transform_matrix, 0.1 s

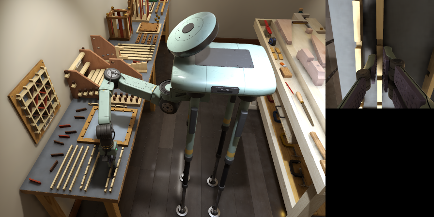R 520 297 29, 0 0 -100, 100 5 0, 8. Base. Camera 146 1031 1133, 9 -73 -68, -99 -11 -1
matrix: -0.049 0.999 0.002 0.520 0.999 0.049 0.001 0.297 0.001 0.002 -1.000 0.029; gripper: 0.008
base: 0.000 0.000 0.000

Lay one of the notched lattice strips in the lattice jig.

matrix: -0.050 0.999 0.002 0.520 0.999 0.050 0.001 0.296 0.001 0.002 -1.000 0.039; gripper: 0.000
